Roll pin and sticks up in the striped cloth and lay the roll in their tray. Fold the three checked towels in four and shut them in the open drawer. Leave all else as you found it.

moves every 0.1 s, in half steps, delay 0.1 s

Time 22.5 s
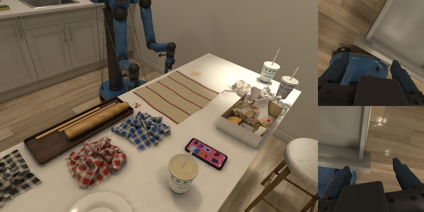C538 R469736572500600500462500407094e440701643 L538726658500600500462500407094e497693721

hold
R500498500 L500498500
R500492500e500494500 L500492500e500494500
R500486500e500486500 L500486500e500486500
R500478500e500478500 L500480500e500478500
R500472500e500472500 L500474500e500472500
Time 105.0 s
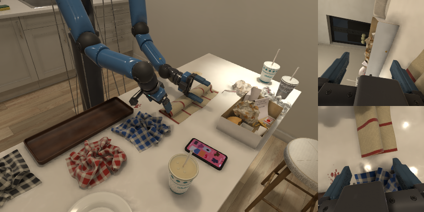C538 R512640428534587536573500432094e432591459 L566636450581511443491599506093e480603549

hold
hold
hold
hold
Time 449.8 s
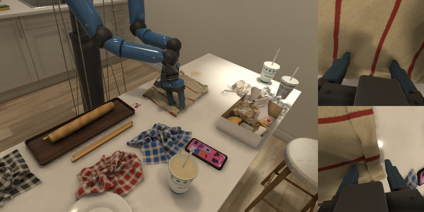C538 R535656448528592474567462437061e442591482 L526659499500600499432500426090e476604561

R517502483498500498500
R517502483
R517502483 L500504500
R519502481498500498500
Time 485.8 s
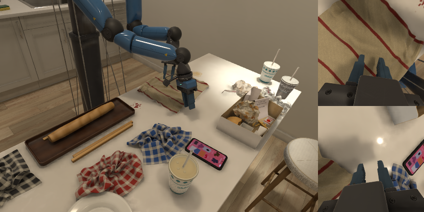C538 R546646435528592472532464412030e454581475 L527646494497594465400498504030e472605568

R484494505514528499500 L567494520510476499500
R484496505514528497500 L567496518512476501500
R484498507514528497500 L565496516512476499500
R486498507514528499500 L563498517510476499500
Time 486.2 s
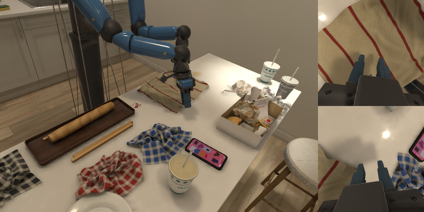C538 R542645436523594477511474404030e452582475 L541645498502596472401498486030e480604563

R488498507514528499500 L557498513510476499500
R488500509512530497500 L551500511510476499500
R489502511512530497500 L547502509510478501500
R489502513510530499500 L542502508508478504500
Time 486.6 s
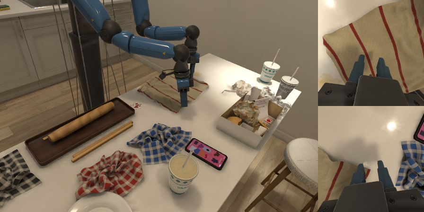C538 R539645438520596481489483402030e452582474 L554645501506598480405499468030e488602558

R489502513508530502500 L542502508508478506500
R489504513508530502500 L540506508508480506500
R491506513510530499500 L538508506508480504500
R491508515510532499500 L538508504508478504500
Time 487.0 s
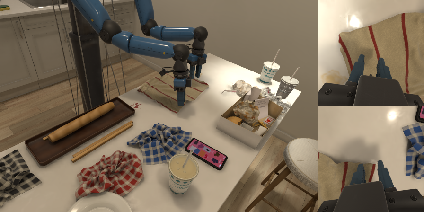C538 R537646441516597484466490406030e452582475 L563646503504599488412498453030e496599554

R493510514510532499500 L536510504508478506500
R493510514510530499500 L536512502508480506500
R493510516508530502500 L534512502508480504500
R493512516508528502500 L532512500508480504500
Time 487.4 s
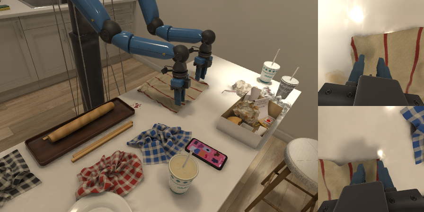C538 R535648444513598488445497417030e452582475 L571649503502600495421498439030e504594549

R497510514508524500500 L526512499506484504500
R497508510506518500500 L518508499504488502500
hold
L500500500502498500500
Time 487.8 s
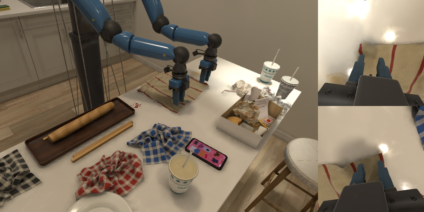C538 R535650446510599491432500427030e453582476 L576651503500600499428499431030e509591547

R500498502500500500500
hold
R500500500 L502498500
R500502494 L508500494498498500500
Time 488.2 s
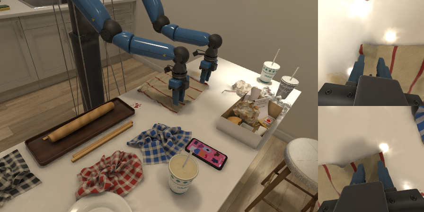C538 R535650447510599491432500427030e453582476 L576651503500600500428500430030e509591546

R499504490 L515502487
R501506488 L521504483500496500500
R501512486502500502500 L525506481500494500500
R501516488 L519510485500494500500
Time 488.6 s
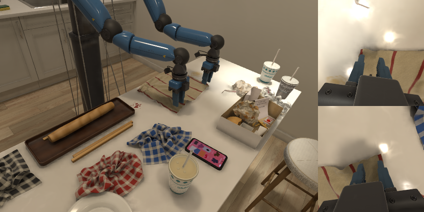C538 R535651445510599491432500427030e453581475 L579652501500600499430499429030e512588544

R502518492 L510512491
R500518496 L504518496
R498520498 L502520498
R498518500 L500518500
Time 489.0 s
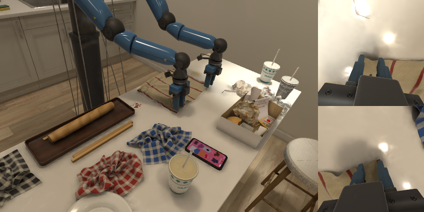C538 R535656443509599492432500427030e456578473 L582656498500600499432499427030e516584541

R500514500 L498514500
R500508500 L498508500500498500500
L500504500
hold
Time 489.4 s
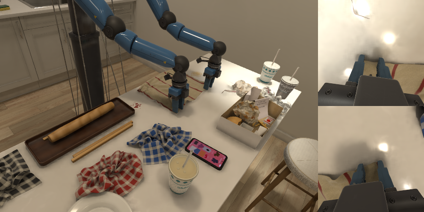C538 R535658443509599492432500427030e457577472 L582659498500600499432499427030e516584541

hold
hold
R500502500
R500504500
R500504500 L500502500
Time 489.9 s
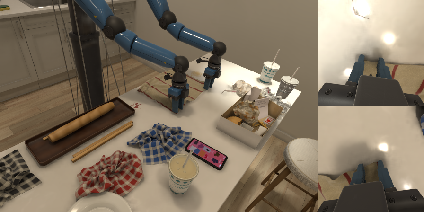C538 R535659443509599492432500427030e457576472 L582659498500600499432499426030e517584541

R500504500
R502506500 L500502500
R500506500500500500496 L500500500500500500496
L500500500
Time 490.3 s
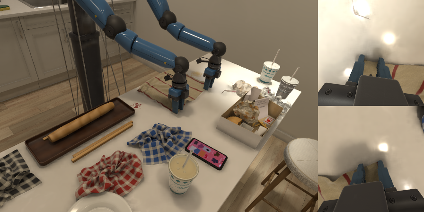C538 R535659443509599491432500427030e458575472 L582659498500600499432499426030e517583541

L500502500
L500504500
R498506500502500500497 L500502498500500500497
L500502498
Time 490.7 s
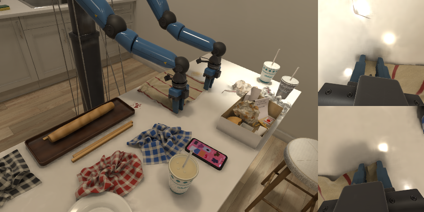C538 R535659443509599491432500427024e458575472 L582659499500600499432499426023e517583541

R500506500500500500496 L500504500500500500496
L500504500
R500508502 L500504498
hold
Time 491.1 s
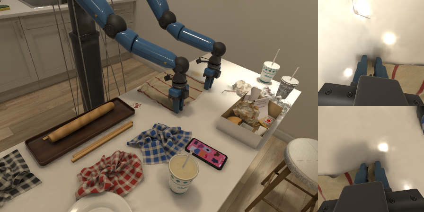C538 R535659442509599491432500427020e458575472 L582659498500600500432500426019e517583541

R500506502500500500496 L500502498500500500496
R502506502 L500504498
R502508502502500500497 L498504498
hold
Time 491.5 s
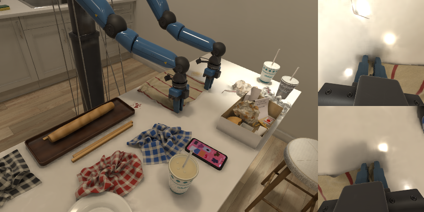C538 R536659443509599491432500427013e459575472 L582659498500600500432500426015e517584541

R500506502500500500497 L500504498500500500496
L500504498
R500508502 L500504498498500502497
hold
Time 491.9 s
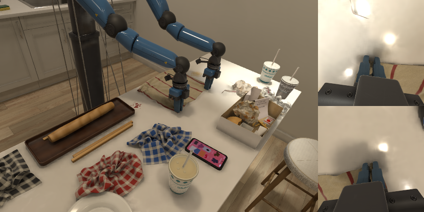C538 R536659443509599491432500427010e459574472 L582659498500600499432500426007e517584541

L500504500500500500503
hold
hold
hold
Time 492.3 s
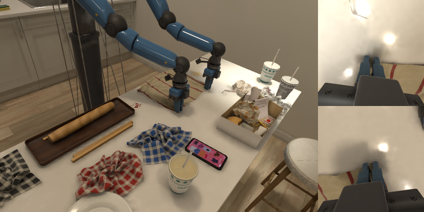C538 R536659443509599491432500427010e459574472 L582659498500600500432500426010e516584541

hold
hold
hold
hold
hold
R500506502
hold
R500508502
L500502500
hold
L500504500
hold
hold
hold
L500506500
hold
L500504500
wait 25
R498508500500500500497 L500504500500500502497
R498506502500500500506
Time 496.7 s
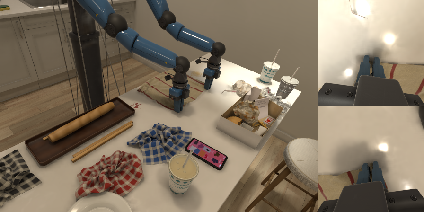C538 R536659443509599491432500427010e459574472 L582659498500600500432500426010e516584541

R500508502 L500504500500500500506
hold
R500508502502500500506 L500502498
R498508500502500500490 L500504498
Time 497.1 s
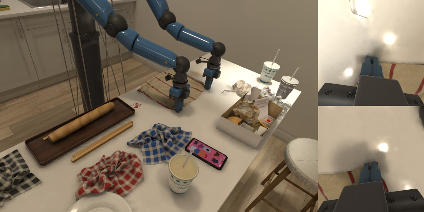C538 R536659443509599491432500427006e459574472 L581659498500600500432500427004e516584541

R498508500500500500497
L500504500498500500497
hold
R498508500500500500505
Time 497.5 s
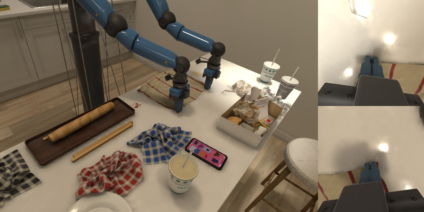C538 R536659443510599491432500427003e459574472 L581659498500600499432500427006e516584541

hold
R498508500500500500497 L500504500500500500505
hold
hold
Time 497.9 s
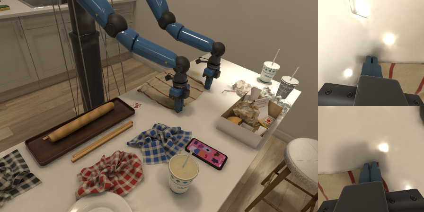C538 R536659443510599491432500427006e459574472 L581659498501600499432500427002e516584541

R498508500502500502509
hold
R498508500500500500497 L500504500500500502497
L500504498
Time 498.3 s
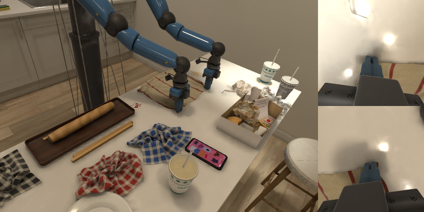C538 R536659443509599492432500427003e460574472 L581659498500600499432499427004e516584541

hold
R498506500500500500497 L500504498500500500506
L500504498500500500506
L500502500
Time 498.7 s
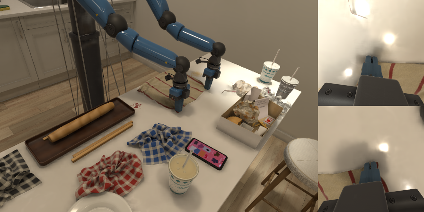C538 R536659443510599492432500427003e459574472 L581659498500600500432500427002e516584541

R498508500
R498508502500500500506 L500504500
R500508502 L500504498
hold
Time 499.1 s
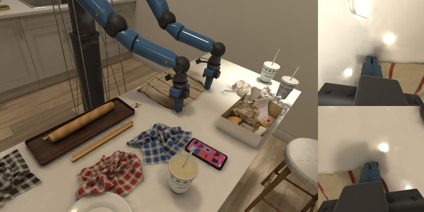C538 R536659443510599491432500427003e459574472 L581659497500600499432500427002e516584541

hold
R498506502
hold
hold
